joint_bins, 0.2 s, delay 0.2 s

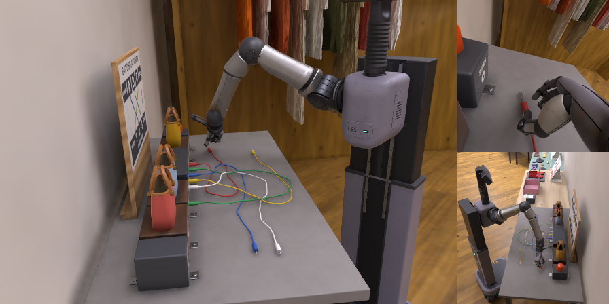R joints 137 36 -50 102 112 31 -3, 194 -619 37, 14 -43 -89, -95 -30 0, 13, tips 14 21 90, 14 58 92, 5 36 62, -8 34 56. Torso joints 766. Base. Camera 1209 509 562, -66 -66 -35, -70 72 -4

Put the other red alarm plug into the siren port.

124 135 138 110 151 159 138 42 128 128 128 128 128 128 128 128 128 128 128 128 128 128 128 128
